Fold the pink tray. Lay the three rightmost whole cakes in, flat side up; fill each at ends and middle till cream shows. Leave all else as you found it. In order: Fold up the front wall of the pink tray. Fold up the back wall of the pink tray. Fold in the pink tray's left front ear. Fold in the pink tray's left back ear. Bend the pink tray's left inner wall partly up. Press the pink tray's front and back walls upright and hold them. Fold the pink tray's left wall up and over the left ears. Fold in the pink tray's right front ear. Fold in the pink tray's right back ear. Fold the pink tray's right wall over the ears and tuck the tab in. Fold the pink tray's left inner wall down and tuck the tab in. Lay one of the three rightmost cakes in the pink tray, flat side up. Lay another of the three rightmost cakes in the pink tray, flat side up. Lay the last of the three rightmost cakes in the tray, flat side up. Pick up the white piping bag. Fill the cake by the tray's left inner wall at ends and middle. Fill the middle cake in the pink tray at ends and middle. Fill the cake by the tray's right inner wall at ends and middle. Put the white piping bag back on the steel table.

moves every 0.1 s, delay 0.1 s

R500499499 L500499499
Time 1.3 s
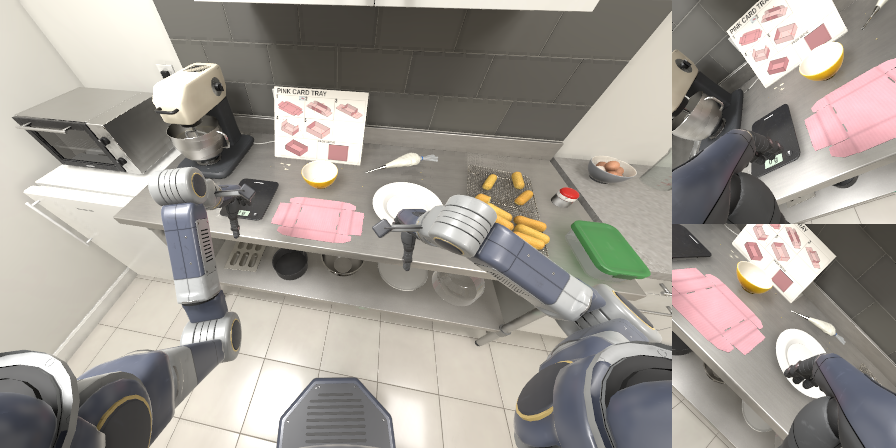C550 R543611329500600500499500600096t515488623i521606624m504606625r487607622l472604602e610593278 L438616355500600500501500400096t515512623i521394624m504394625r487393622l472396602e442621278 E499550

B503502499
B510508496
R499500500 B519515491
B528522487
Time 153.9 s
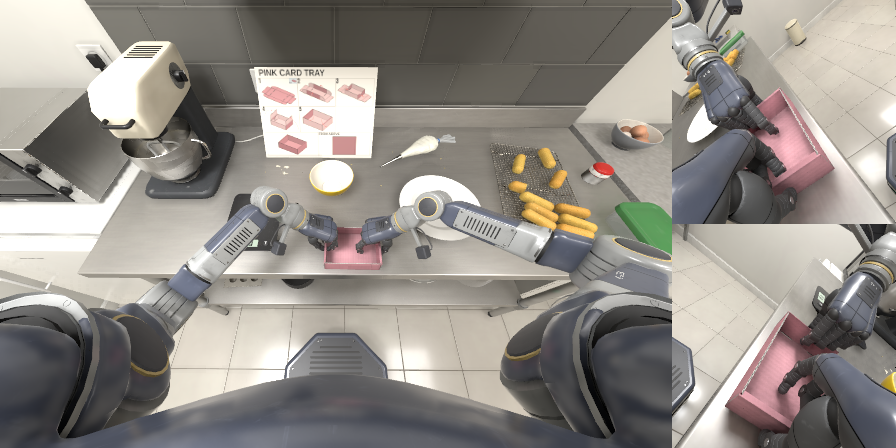C558 R530654325500600500400500502025t521519624i521577624m505540563r490538559l479538554e615583281 L495651325503600500400503502000t516459622i517443623m506457570r490460562l479461556e418616273 E500558

L500500499501500502500t501484493i501511496m500499498
L500501499500500503500t502482493i502513495m500499498r499499498l500499498
L500502500500500504500t503481492i503514494m500499498
L500503500500500504500t503480492i503515494
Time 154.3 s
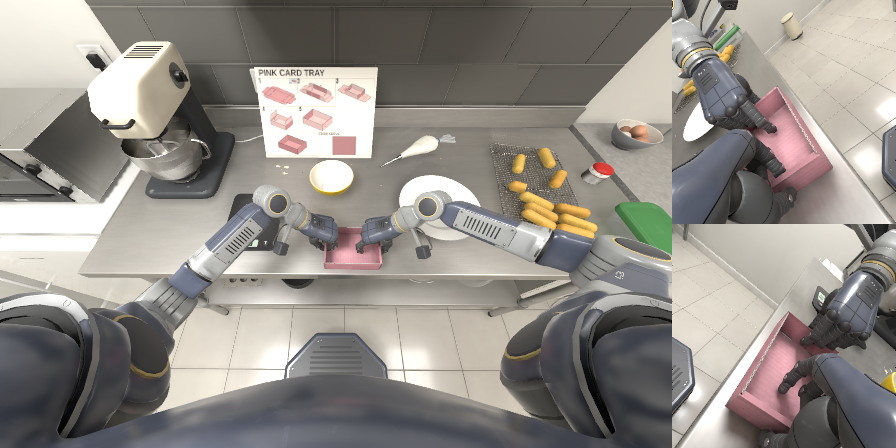C558 R530654325500600500400500502025t521519624i521578624m505540563r490538559l479538554e614583281 L495651325499600500400499502000t516458622i516443623m507456567r490459560l479460554e417615274 E500558

L500504500500500504500t503479490i503517493m500500499r500499499
L500504499500500504500t502478490i502518493m500500499l500499499
hold
Lt503476488i503519491m500500499r500499499
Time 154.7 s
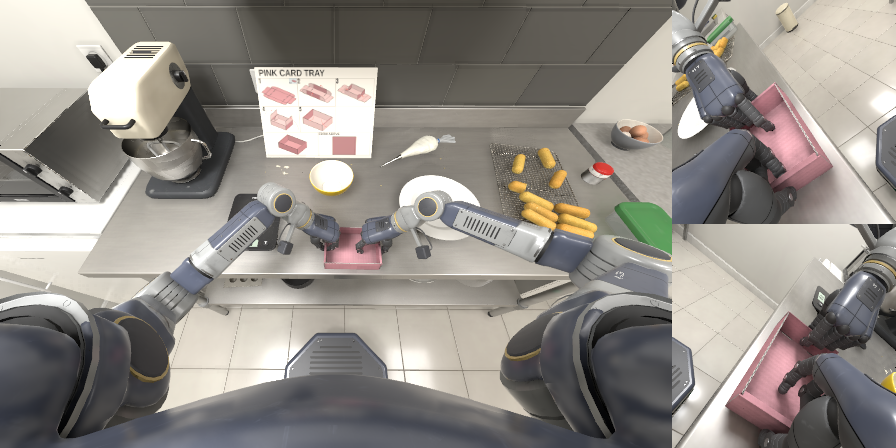C558 R530654325500600500400500503025t521519624i521578624m505540563r490538559l479538554e614583282 L495652325494600500400494502000t516458622i517443623m507456566r490458558l478459553e418614277 E500558

Lt504475487i504520491m500500499
Lt504474487i503521490m499502499r500502500l501500499
Lt502474487m499501505r500501506
Lm500500508r500501507
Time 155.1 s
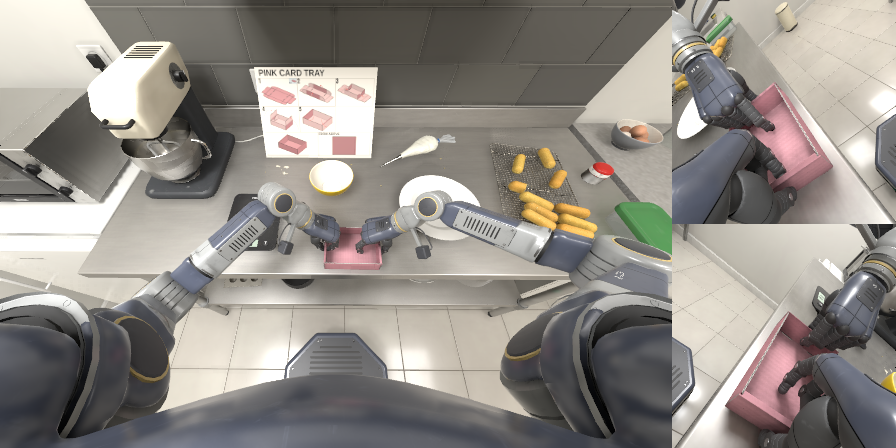C558 R530654325500600500400500502025t521519624i521578624m505540563r490538559l479538554e614583281 L495652325493600501400493502000t516458622i516443623m506457565r490459558l478459552e418614277 E500558

Lm500499508r500500507
L499504500m500498508r499499507
Lm499498508r499499508
Lm499498508r499499508
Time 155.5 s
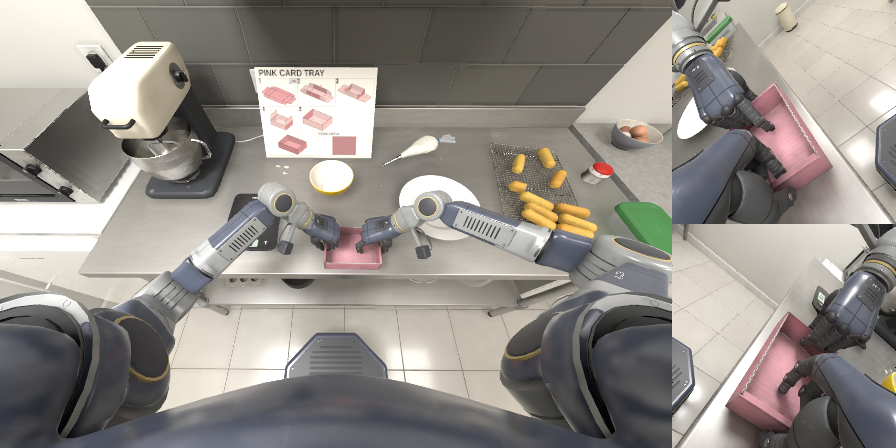C558 R530654325500600500400500503025t521519624i521578624m505540563r490538559l479538554e614583282 L495651325493600501400493502000t516458622i516443623m506457572r490459568l479459552e418614277 E500558

L499505500m499497509r500500506
Lr500501505
hold
hold
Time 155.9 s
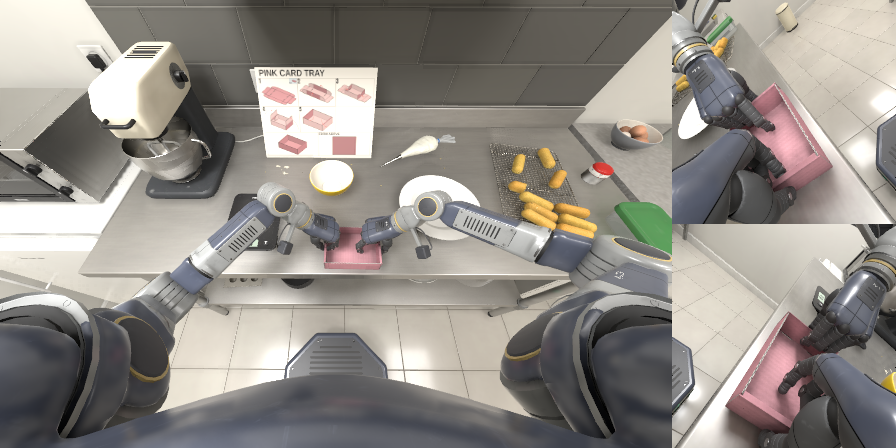C558 R530654325500600500400500503025t521519624i521578624m505540563r490538559l479538554e614583282 L495651325494600501400494502000t516458622i516443623m505457574r489459576l479459552e418614277 E500558

Lm501499507r501501504
Li501502498m501497508r501501505
Li499493500m501497509r501500505
Lr500499506
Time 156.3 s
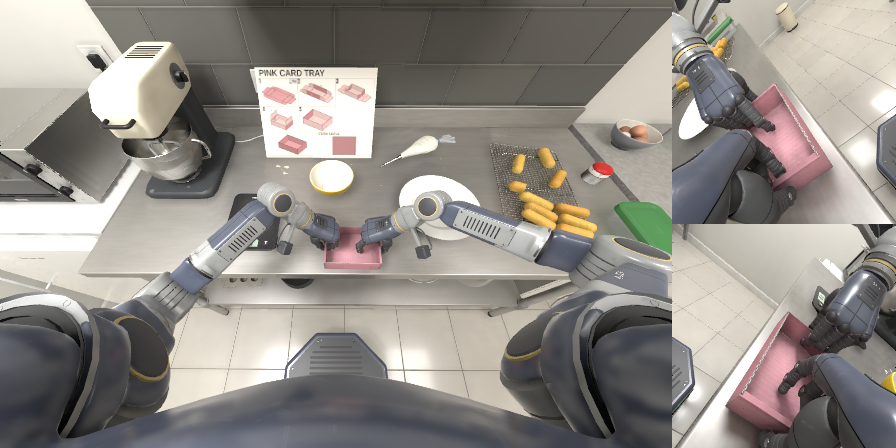C558 R530654325500600500400500503025t521519624i521577624m505540563r490538559l479538554e614583282 L495651326494600501400494502000t516457622i516441623m507457575r490460578l479459552e418614277 E500558

Li499493499m499496509r499499506
Li499493499m498497508r499500505
Li500496499m498498507r499500505
Li500500499m498500506r499501504
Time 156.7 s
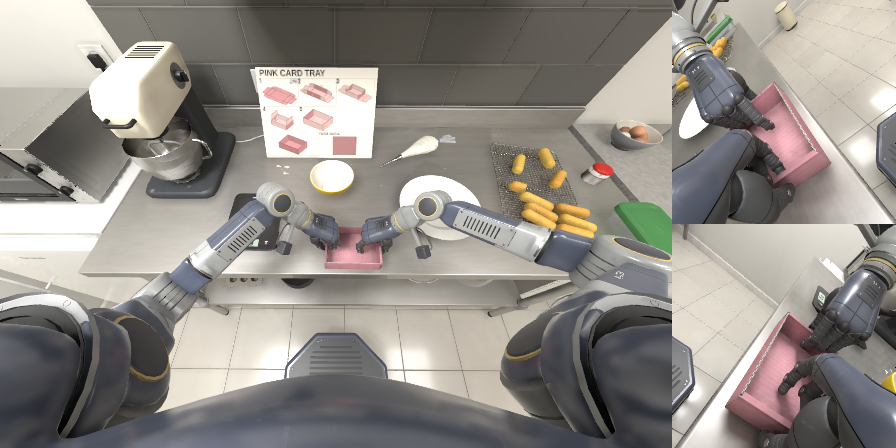C558 R530654326500600500400500503025t521518625i521577624m505540563r490538559l479538554e615583282 L494651326493600502400493502000t516454621i515432622m506455578r490461583l479459552e418614277 E500558

hold
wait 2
Lt505502499i504496502m501504496r502504493l500503502
Lt512518501i504493502m501501492r502503491
Lt513518501i504493503m501501493l500503502
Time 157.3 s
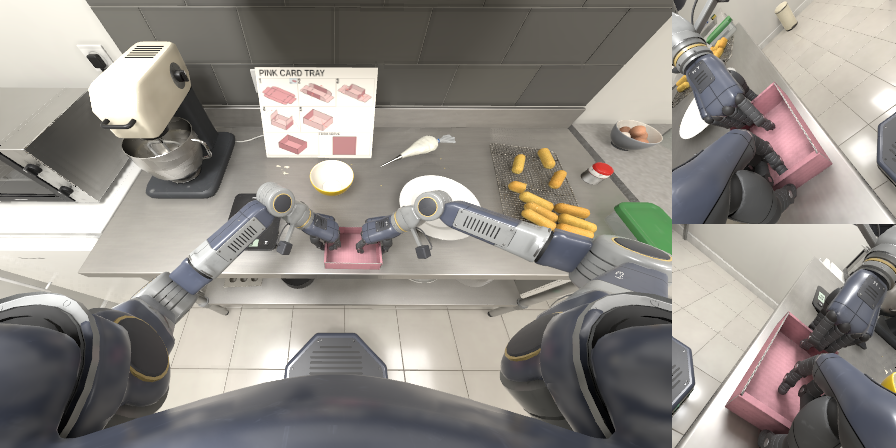C558 R530654325500600500400500503025t521518625i521577624m505540563r490538559l479538554e615583282 L495651326493600502400493502000t518458622i518431623m505457576r490464580l479460553e418614277 E500558

Lt513519500i502495502m500500496r501501496
Lt500517500i501497502m500501497r501501497
Lt494508500m501500497r501501496
Lt492502501i500499500m501500496r501500495
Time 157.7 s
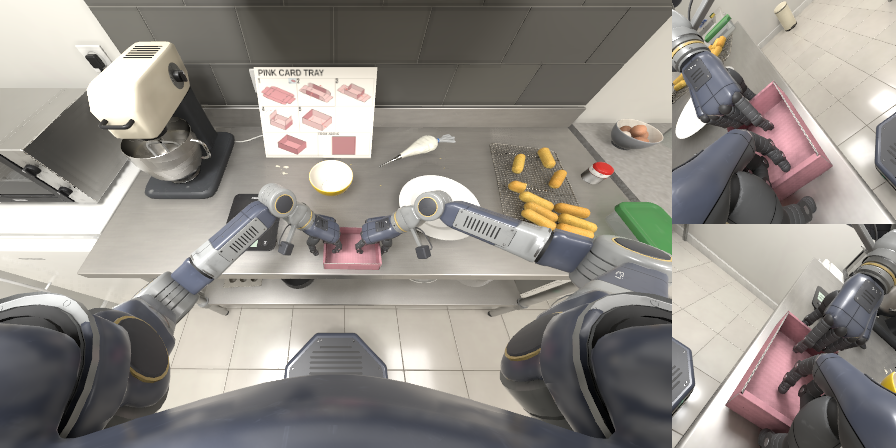C558 R530654325500600500400500502025t521519624i521578624m505540563r490538559l479538554e614583281 L495652325493600501400493502024t530480623i521424626m505458569r491466573l479462554e418614277 E500558

Lt495498501m501500496r501500496
hold
Lt498501501m500500498
Lt499503501
Lt499503501
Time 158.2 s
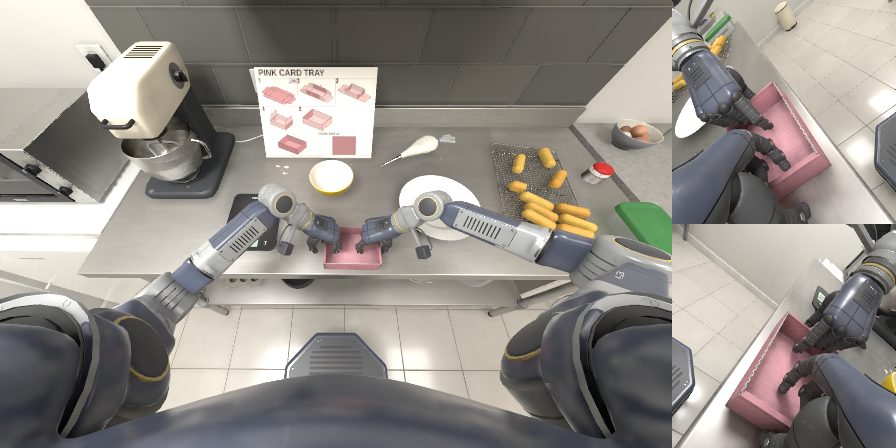C558 R530654325500600500400500502025t521519624i521578624m505540563r490538559l479538554e614583281 L495653325493600500400493502024t523480624i521424625m507458565r492466568l479462554e418614277 E500558

R501505498 L499499499
R504500498500500497500 L499494499500500499500
R508493498500500496500 L498486499500500498500
R510479497t501496500i499494501l500499500 L496473499500499496500
R512465497500502500500i499494501l500499500e512478494 L494462498500497495500t500501500
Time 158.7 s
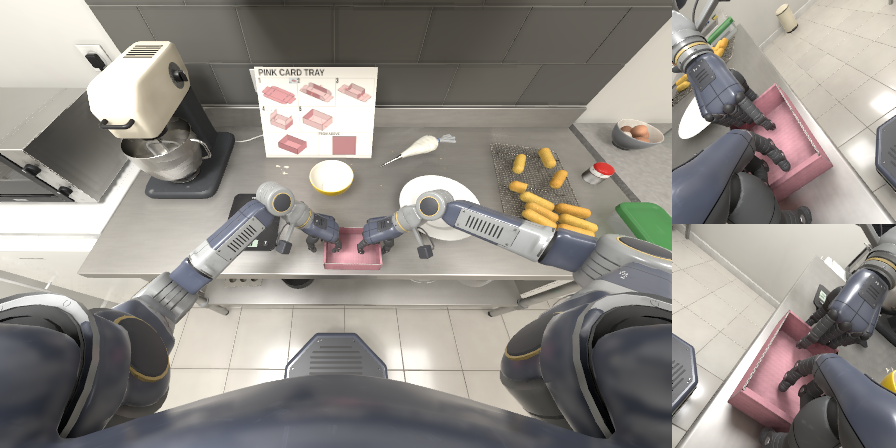C558 R531653325501600500400501502025t520521624i522581625m505540563r490538559l479538554e615581281 L495651325494600500400494502028t522483625i521424625m506457564r492466568l479462554e417613277 E500558

R518454496500510502500l500500501e519472482 L485457496500488496500
R523449494500518502500i500499500l500501500 L477457495500480498500
R524454493500522501500i500501499 L476463495500479499500
R522464493500521501500 L480472495500482500500e490497492
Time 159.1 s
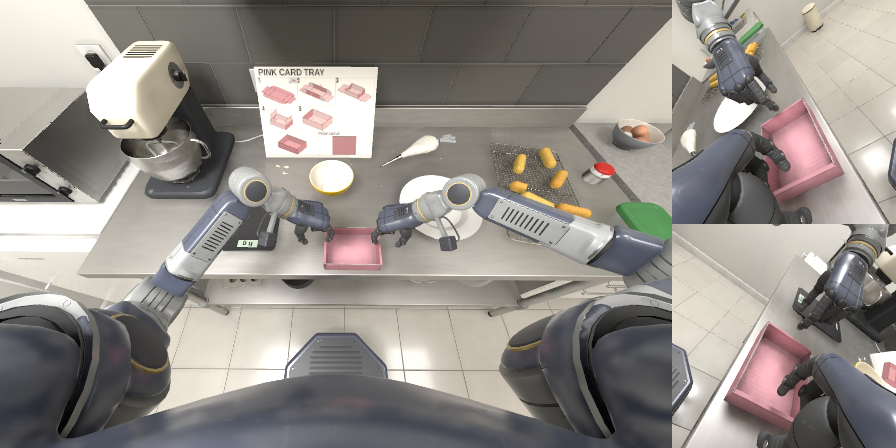C558 R539634323500600500401500517026t521517624i521576626m505540563r490538559l479538555e623570272 L488632324500600500401500485028t522484625i521423625m506457564r492466568l479462554e413613273 E500558

R513481496500513500500i500501500l501500500 L489486497499489500500
R504495499 L496496500
R500500501 L499500501500500501500
hold
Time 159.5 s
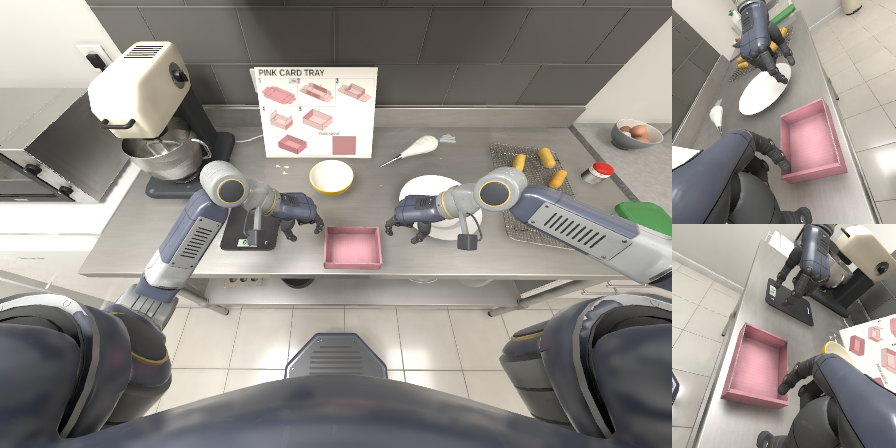C558 R546624322500600500407500536027t521516624i521577625m505540563r490538559l479538554e628564263 L483624323501600500405501468028t522484625i521423625m506457564r492466568l479462554e410612271 E500558

hold
hold
hold
hold
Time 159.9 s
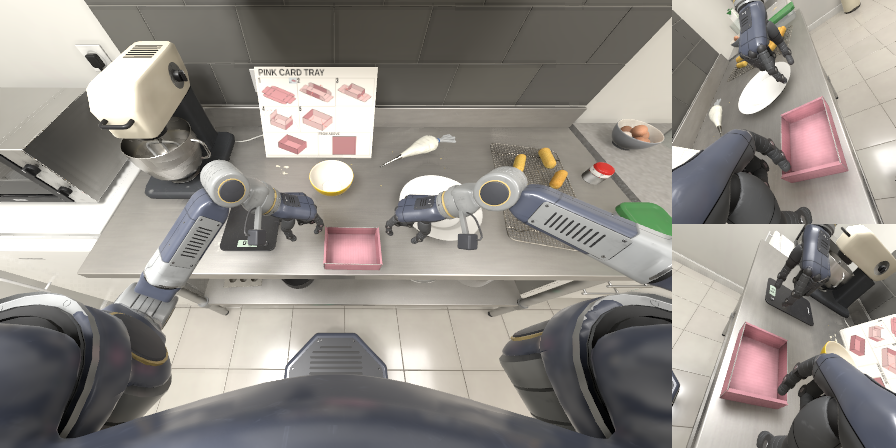C558 R546624322500600500407500536027t521516624i521577625m505540563r490538559l479538554e628564263 L483624323500600500405500468028t522484625i521423625m506457564r492466568l479462554e410612271 E500558

R500499499 L500500499
hold
hold
hold
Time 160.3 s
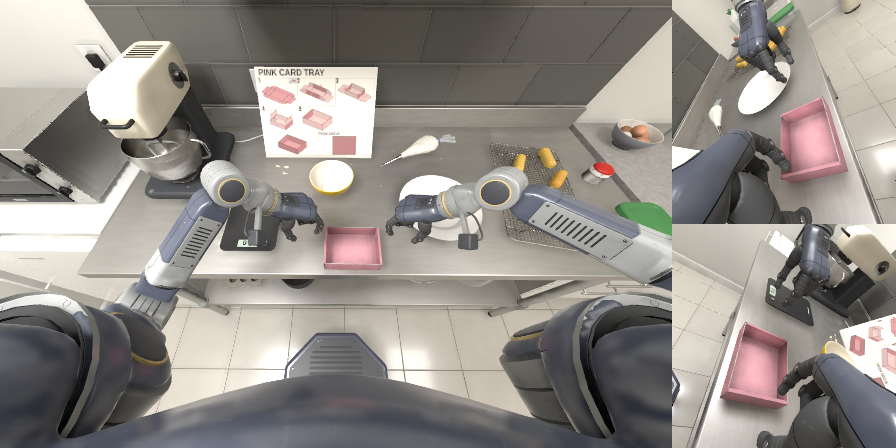C558 R546624322500600500407500536027t521516624i521577625m505540563r490538559l479538554e628564263 L483624323500600500405500468028t522484625i521423625m506457564r492466568l479462554e410612271 E500558

B500498501
L500500499 B499493503
B499485507
B498476511
B498468514
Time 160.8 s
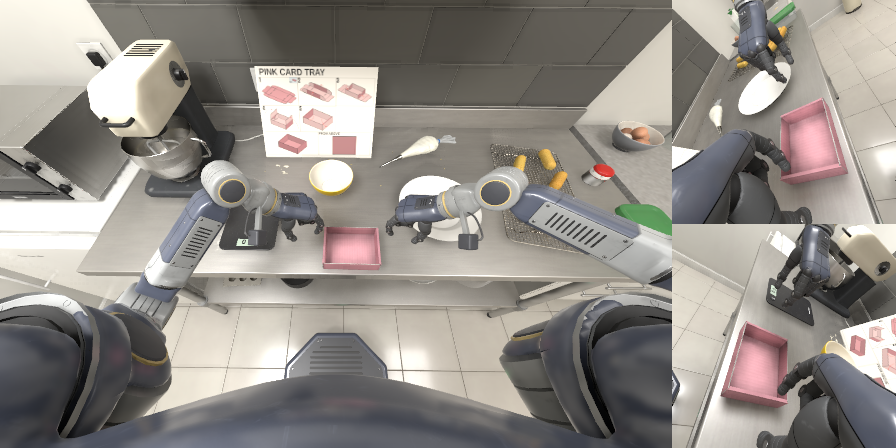C558 R546624322501600500407501536027t521516624i521577625m505540563r490538559l479538554e629564263 L484624323500600500405500468028t522484625i521423625m506457564r492466568l479462554e412612271 E500558

B497462516
B497456519
B497450522
B497445524
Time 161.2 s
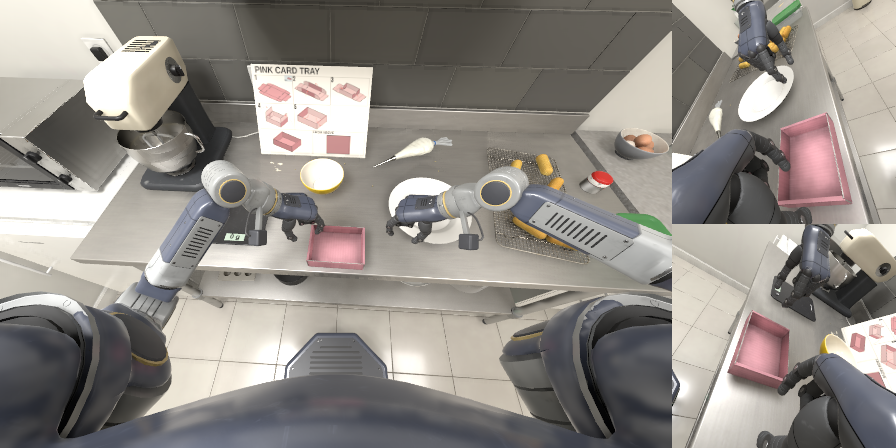C558 R546624322500600500407500536027t521516624i521577625m505540563r490538559l479538554e630564263 L484624323500600500405500468028t522484625i521423625m506457564r492466568l479462554e413612270 E500558

B496442526
B496439527
B496437528
B496437528
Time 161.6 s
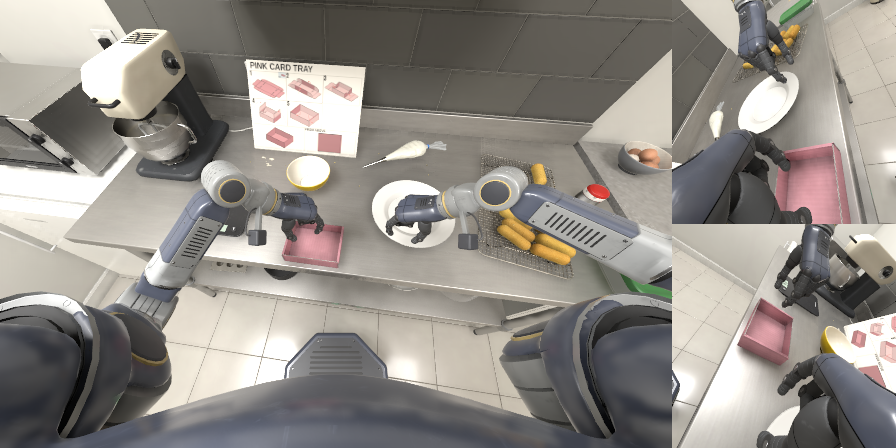C558 R546624322500600500407500536027t521516624i521577625m505540563r490538559l479538554e628564263 L483624323500600500405500468028t522484625i521423625m506457564r492466568l479462554e411612271 E500558

B496437528
B496438528
B497440527
B497443525
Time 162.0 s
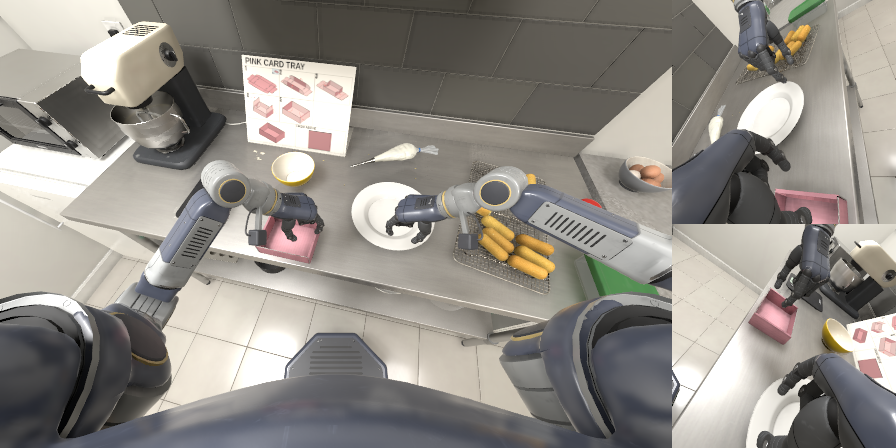C558 R546624322500600500407500536027t521516624i521577625m505540563r490538559l479538554e630564264 L483624323500600500405500468028t522484625i521423625m506457564r492466568l479462554e413612270 E500558

B497448523
B496453521
B497459518
B498465515
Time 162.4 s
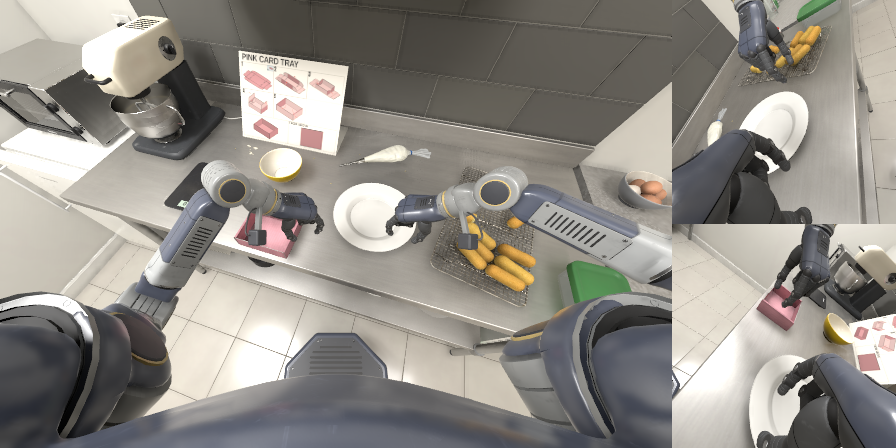C558 R545624322500600500407500536027t521516624i521577625m505540563r490538559l479538554e627564263 L483624323499600500405499468028t522484625i521423625m506457564r492466568l479462554e409612271 E500558

B498473512
B498480509
B499488506
hold
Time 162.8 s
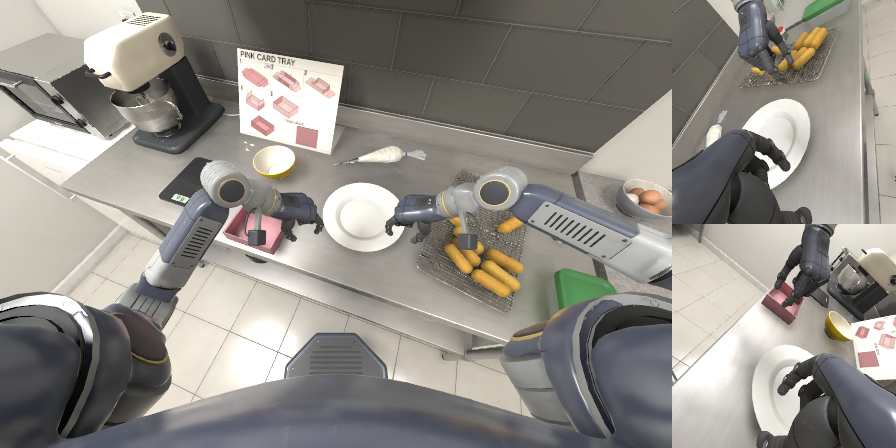C558 R545624322500600500407500536027t521516624i521577625m505540563r490538559l479538554e626564263 L483624323499600500405499468028t522484625i521423625m506457564r492466568l479462554e409612271 E500558

hold
R499499500 L498500500499499499500 B500500500
R509499505500502500500 L502498503495496495500
R523499512500505500500 L507496507490492489500
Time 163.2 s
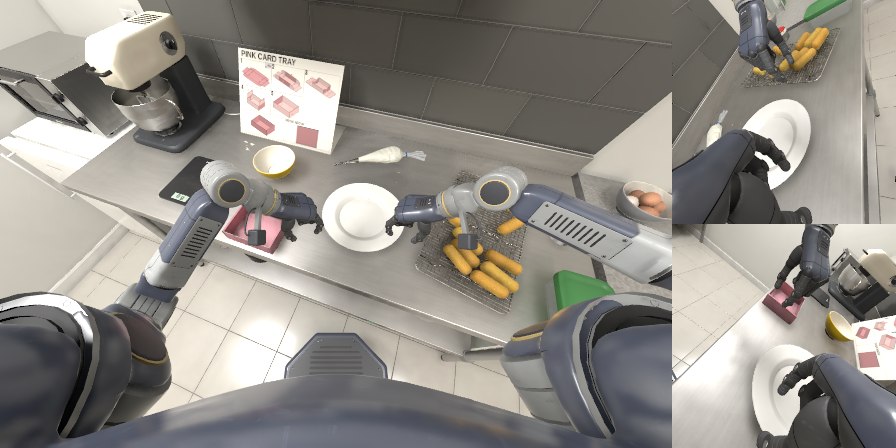C558 R546624322500600500407500536027t521516624i521577625m505540563r490538559l479538554e628564263 L483624323500600499405500467028t522484625i521423625m506457564r492466568l479462554e411612271 E500558

R538499523500507500500 L511494512482486480500
R549498531500509500500e502503490 L513493517476481473500
R553498534500511500500e501500495 L513493520473479471500
R554498535500511500500 L513494519473479471500
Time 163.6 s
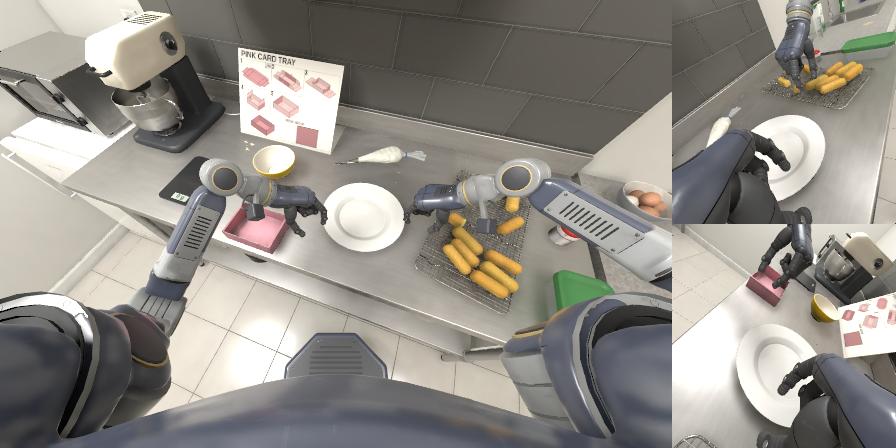C558 R561624332500600500411500545027t521516624i521577625m505540563r490538559l479538554e628565258 L488621328530593477416514447028t522484625i521423625m506457564r492466568l479462554e415615270 E500558

R554498534500511500500e499501505 L513495518473478470500
R554498534500511499500e498499510 L514495517473478470500
R555497534501511499500e497499514 L515496516473479471500
R554497534501511499500e495501520 L515497514474480472500
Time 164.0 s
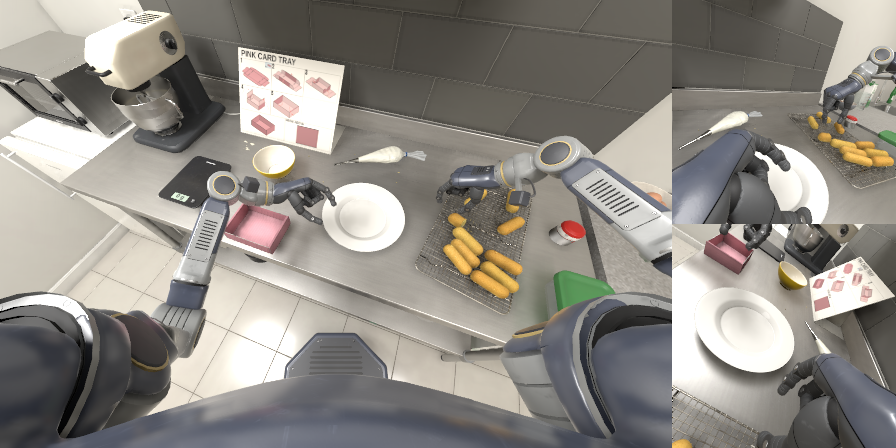C558 R583623345500600499419500558027t521516624i521577625m505540563r490538559l479538554e628565260 L496618335571560463443518420028t522484625i521423625m506457564r492466568l479462554e425622264 E500558

R554497535500511499500e493500524 L511497510480484478500
R552501534500510500500e490501529 L507498506487489485500
R545514529501509499500e489505529 L503499503493494493500
R535527522501508499500 L500499500498498498500
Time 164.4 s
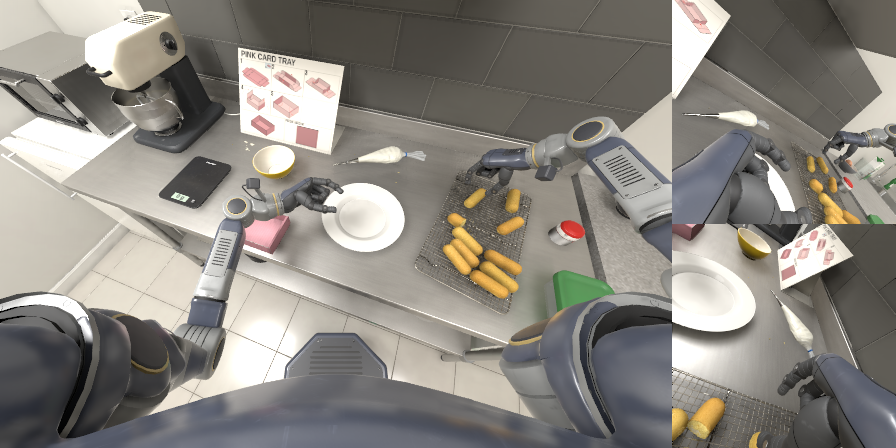C558 R610623363499600500431500572027t521516624i521577625m505540563r490538559l479538554e625566270 L503615342595514472472501404028t522484625i521423625m506457564r492466568l479462554e434627255 E500558

R519531511
R505526502
R499515499
hold
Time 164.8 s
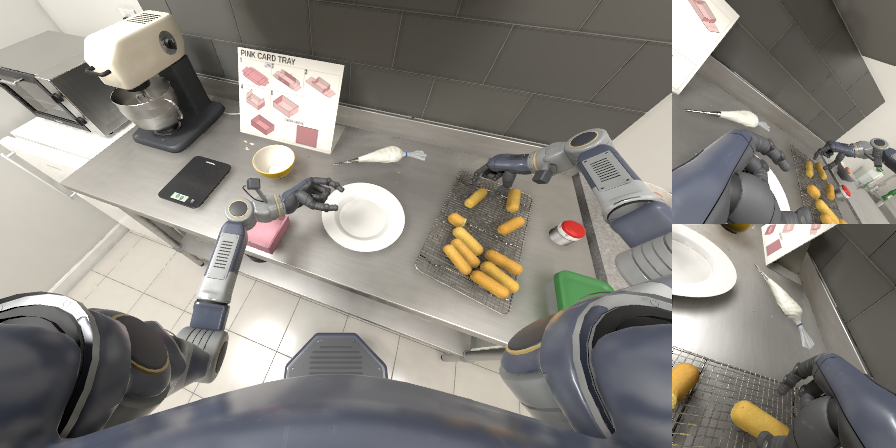C558 R620635369499600500436500577027t521516624i521577625m505540563r490538559l479538554e620572277 L503614342596512474474500403028t522484625i521423625m506457564r492466568l479462554e435627254 E500558

hold
L499500499
hold
hold
hold
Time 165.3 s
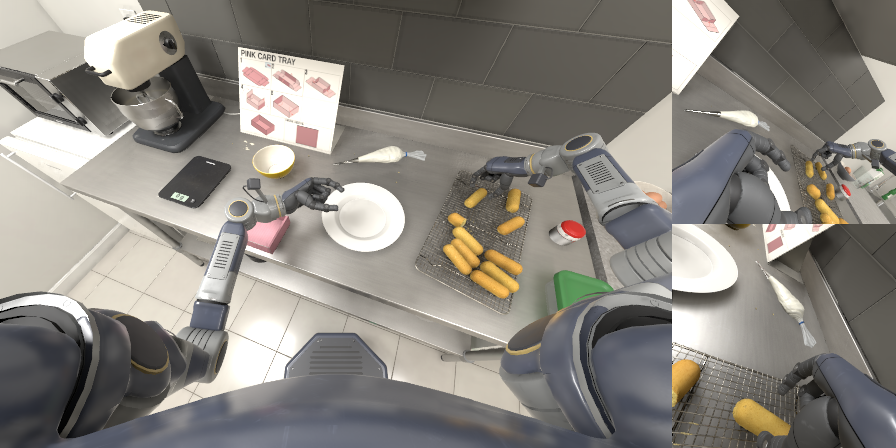C558 R619636369500600500436500577027t521516624i521577625m505540563r490538559l479538554e620572277 L503615342596512474474500404028t522484625i521423625m506457564r492466568l479462554e435627255 E500558

R499498499 L498499499
hold
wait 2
R494508497500503500500
R490517496500505500500
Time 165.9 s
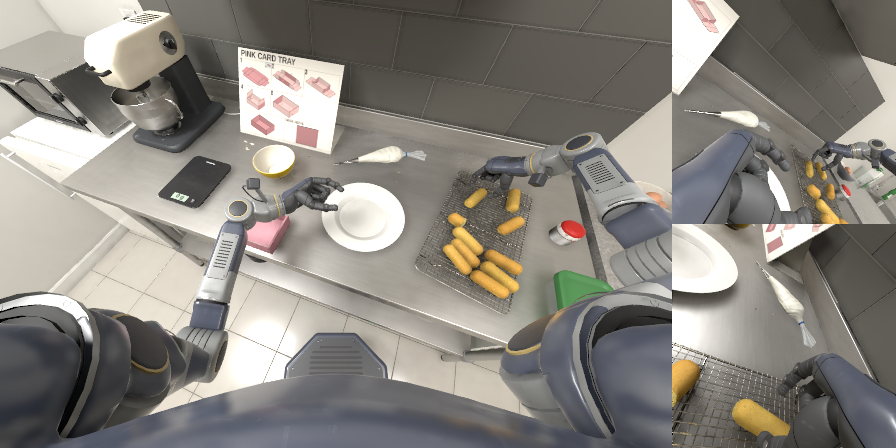C558 R619636369500600500436500577027t521516624i521577625m505540563r490538559l479538554e620572277 L503614342596512474474500404028t522484625i521423625m506457564r492466568l479462554e434627255 E500558

R492520496
R497519498
R499517499e495506505
R498512499
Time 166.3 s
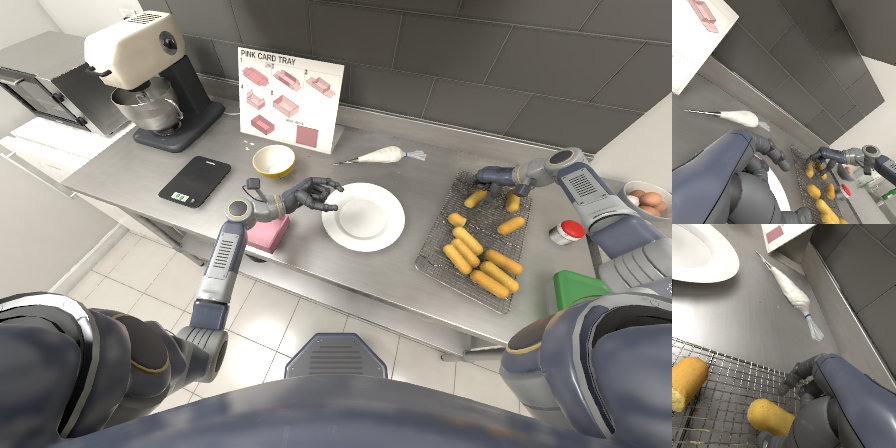C558 R617645368500600500439500580027t521516624i521577625m505540563r490538559l479538554e619577276 L503614342596512474474500404028t522484625i521423625m506457564r492466568l479462554e434627255 E500558

R498506499
hold
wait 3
Rt500510500i500491500
hold
